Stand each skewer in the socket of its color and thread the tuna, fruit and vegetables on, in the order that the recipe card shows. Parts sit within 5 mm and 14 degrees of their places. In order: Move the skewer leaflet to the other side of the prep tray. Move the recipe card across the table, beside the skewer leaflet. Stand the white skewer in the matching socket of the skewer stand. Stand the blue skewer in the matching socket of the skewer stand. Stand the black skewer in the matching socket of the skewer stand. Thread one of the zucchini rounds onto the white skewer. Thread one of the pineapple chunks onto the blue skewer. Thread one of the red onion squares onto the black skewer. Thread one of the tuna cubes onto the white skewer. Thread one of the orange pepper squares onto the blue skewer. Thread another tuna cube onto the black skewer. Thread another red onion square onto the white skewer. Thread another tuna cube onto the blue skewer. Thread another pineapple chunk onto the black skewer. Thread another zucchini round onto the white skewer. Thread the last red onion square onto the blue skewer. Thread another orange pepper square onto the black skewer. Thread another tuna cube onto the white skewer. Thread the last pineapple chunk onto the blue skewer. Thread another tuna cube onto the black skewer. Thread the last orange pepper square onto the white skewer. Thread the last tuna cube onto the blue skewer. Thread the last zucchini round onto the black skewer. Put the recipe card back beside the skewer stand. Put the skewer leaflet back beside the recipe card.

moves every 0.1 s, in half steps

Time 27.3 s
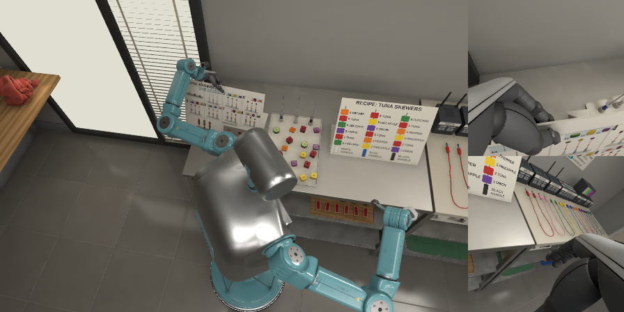C558 R640806354500600500592500540096t515488623i521606624m504606625e594785281 L471795525559567456481458411000t515461624i521451625m505448624e417778459

L506518525
L507512528
L506512525
L504510520
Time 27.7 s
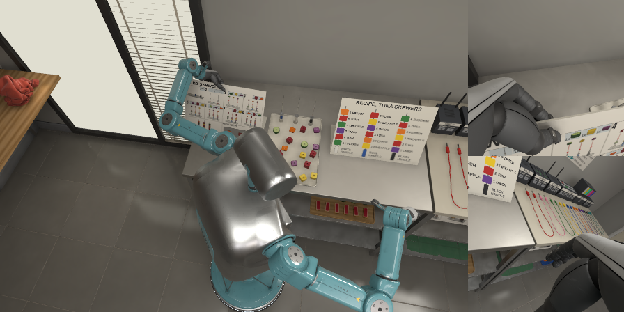C558 R640806355500600500592500540096t515488623i521606624m504606625e594785281 L472798529559567456482458411000t516461624i521450625m505449623e419778463

L502506514
L501502507
hold
hold
L500500500t506472486i497520490m500508496
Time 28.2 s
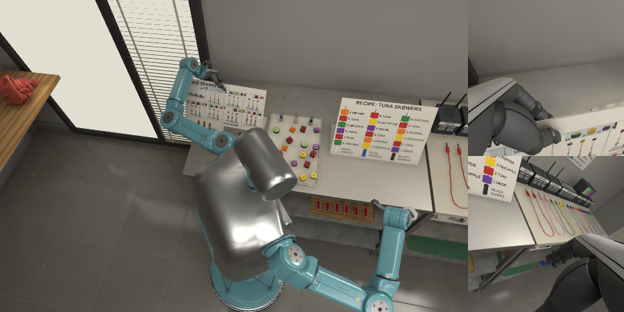C558 R640806355500600500592500540096t515488623i521606624m504606625e594785281 L472799532559567456482458411000t516461624i521450626m505449623e420777464

Lt502490497i499507498m500503499
Lt500501500i500499500m500499500
Lt500501500
Lt500501499i500498500m500498499
Lt500501500i500494502m500497500
